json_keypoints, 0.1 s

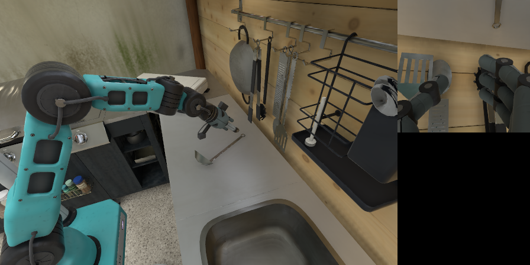R 629 222 174, 62 20 -76, -31 95 -1, 30, tips 0 -23 122, 19 22 124, 0 22 123, -19 22 123. Camera 435 -296 613, 10 77 -63, 96 -24 -15
{"arm": {"points": [554.0, 198.8, 264.5, 636.2, 198.4, 173.6, 620.9, 246.1, 173.4], "thumb": [0.0, -23.0, 121.7], "index": [19.3, 21.6, 123.6], "middle": [0.0, 21.9, 123.5], "ring": [-19.3, 21.7, 123.5]}}

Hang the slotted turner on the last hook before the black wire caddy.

{"arm": {"points": [545.4, 181.2, 280.5, 640.9, 180.6, 203.6, 627.6, 229.4, 203.3], "thumb": [0.0, -23.5, 121.6], "index": [19.3, 21.7, 123.5], "middle": [0.0, 22.0, 123.4], "ring": [-19.3, 21.2, 123.4]}}
